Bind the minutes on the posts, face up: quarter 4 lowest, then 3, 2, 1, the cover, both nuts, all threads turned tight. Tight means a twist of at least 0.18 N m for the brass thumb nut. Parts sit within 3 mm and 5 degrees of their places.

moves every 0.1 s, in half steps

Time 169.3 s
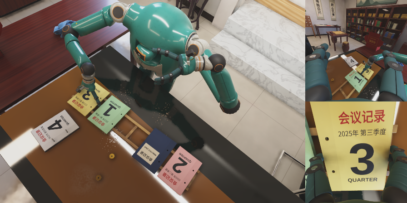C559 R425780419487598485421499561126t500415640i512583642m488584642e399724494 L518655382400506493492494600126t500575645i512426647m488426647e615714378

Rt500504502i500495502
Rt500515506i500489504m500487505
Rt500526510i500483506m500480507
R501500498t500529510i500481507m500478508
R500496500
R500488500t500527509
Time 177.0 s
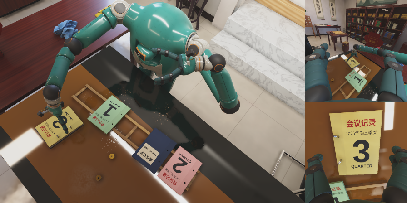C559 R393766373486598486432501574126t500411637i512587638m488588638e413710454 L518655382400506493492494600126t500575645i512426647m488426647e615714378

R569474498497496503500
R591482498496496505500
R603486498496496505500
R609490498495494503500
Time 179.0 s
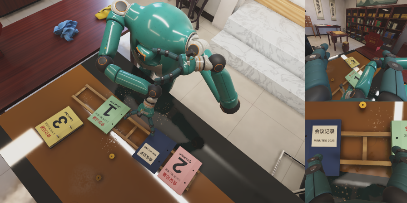C559 R505764365471586458418500557126t500411637i512587638m488588638e459713429 L518655382400506493492494600126t500575645i512426647m488426647e615714378

R553526487497496500500
R529520490499498502500
R511510496
hold
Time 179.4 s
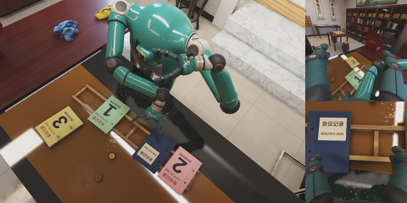C559 R513768363470585457417499556126t500411637i512587638m488588638e468714428 L518655382400506493492494600126t500575645i512426647m488426647e615714378

hold
hold
B500502500
B501506499
B501510498
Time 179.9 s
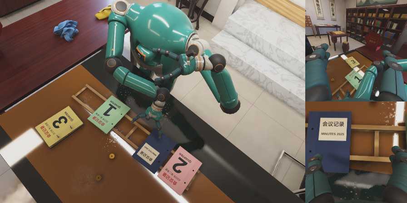C559 R513768363470585456417500556126t500411637i512587638m488588638e468714427 L518655382400507493492494600126t500575645i512426647m488426647e615714377

B501514497
B502517496
B502521496
B503524495
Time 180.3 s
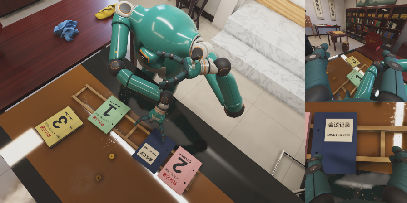C559 R518768359470585457417500556126t500411637i512587638m488588638e474714424 L523655378400507494493494600126t500575645i512426647m488426647e620714372

B503527494
B503530494
B503532494
B504534493
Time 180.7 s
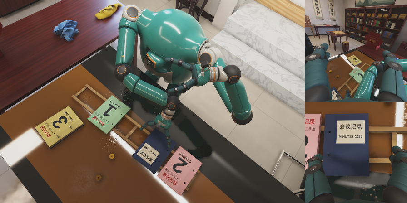C559 R526768351469585457419499558126t500411637i512587638m488588638e483714417 L531655370400506496495494600126t500575645i512426647m488426647e628714362

B504535493
B504537492
B504538492
B504538492
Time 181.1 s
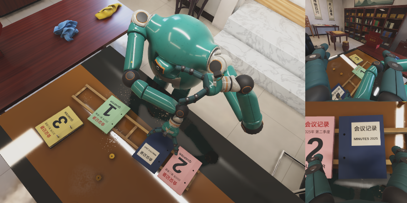C559 R535768341468585458420499560126t500411637i512587638m488588638e494714408 L541655360400507498498494600126t500575645i512426647m488426647e638714350

B504538493
B504537492
B504536492
B504536493
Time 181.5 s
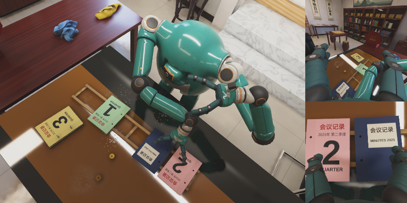C559 R545768331467585459421499562126t500411637i512587638m488588638e505714399 L552655350400506500500494600126t500575645i512426647m488426647e648714337

B503534493
B503532493
B503529494
B503526495
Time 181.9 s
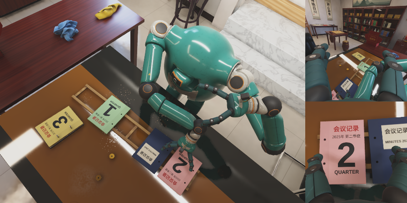C559 R553768322466585460423499563126t500411637i512587638m488588638e515714391 L560655341400506502502494600126t500575645i512426647m488426647e656714326

B502523496
B502520496
B502516496
B501513497
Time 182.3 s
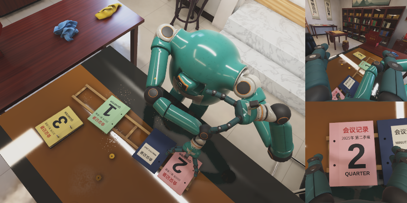C559 R559768316466585460423499564126t500411637i512587638m488588638e520714386 L566655335400506504503494600126t500575645i512426647m488426647e661714319

B501509498
B501505499
hold
hold
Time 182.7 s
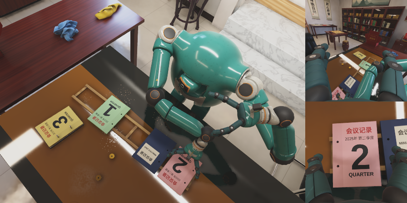C559 R560768315465585460424499565126t500411637i512587638m488588638e522714384 L567655333400506504504494600126t500575645i512426647m488426647e662714317

hold
hold
hold
hold
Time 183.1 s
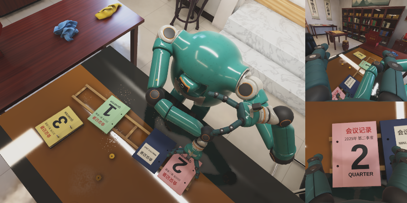C559 R560768315466585460424499565126t500411637i512587638m488588638e522714384 L567655333400506504504494600126t500575645i512426647m488426647e662714317

hold
R500512494507500495500t500504502i500501500
R500524487511500491500t500507504i500498501m500498501
R500528487512500489500t500502501i500498502m500498502
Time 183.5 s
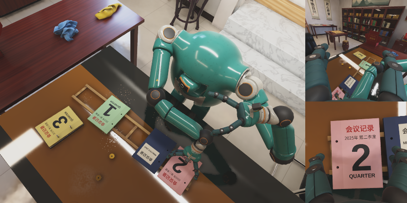C559 R560772313469588465424499565126t500416640i512587638m488587638e523715384 L567655333400506504504494600126t500575645i512426647m488426647e662714317

R501528490512500489500t500503502i500498501m500498501
R500528494t500507503i500494503m500495503
R500526497t500499499i500499501m500498501
R500524500m500500501
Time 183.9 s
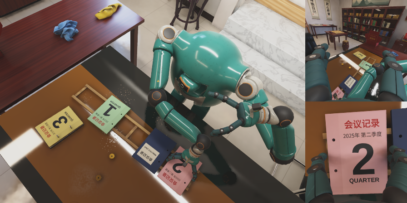C559 R560778312473591469424499565126t500418641i512584640m488584640e525717384 L567655333400506504504494600126t500575645i512426647m488426647e662714317

R500520500m500501500
R500518500
R500512500
R500506500
